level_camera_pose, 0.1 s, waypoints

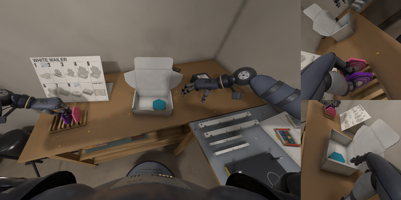R 238 428 362, -19 98 8, -91 -21 35, 96, tips 15 -12 123, 24 106 124, 6 107 125, -10 41 66, -22 39 60. L -485 498 286, 13 99 4, -95 14 -29, 3, tips 15 -36 124, 25 -54 126, 6 -55 125, -10 -40 61, -21 -39 55. Base. Head 1 52. Camera 585, 0 79 62, 100 0 0
R560607340481598508409479535096t500500500i500500500m500500500r500500500l500500500 L379625321513599504405514471003t500500500i500500500m500500500r500500500l500500500 B500500500 E500500

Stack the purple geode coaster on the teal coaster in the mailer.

R560607340481598507409480535096t500501500m500499500 L379620321513599504405514471000t502481493i498509497m499506497r500499497l500500498 B500500499 E501498
